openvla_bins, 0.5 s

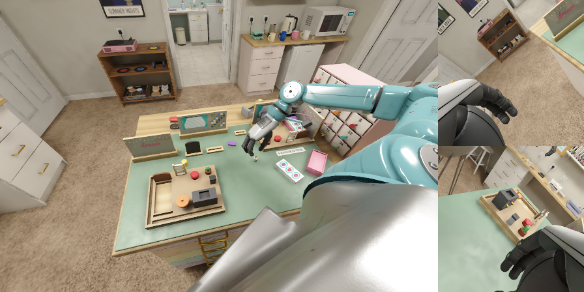R 136 15 594, 0 68 73, -93 28 -26, 26, tips 15 26 124, 24 67 125, 6 67 125. L -459 243 234, 0 67 74, 37 68 -63, 60, tips 15 -9 125, 24 -84 125, 7 -84 125. Base. Head -42 47. Camera 532, 0 -68 -73

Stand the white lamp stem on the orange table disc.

136 135 144 129 132 134 70 128 128 128 128 128 128 128 128 128 128 128 128 128 128 128 158 128 128 128 128 128 128 128 128 128 128 128 128 128 128
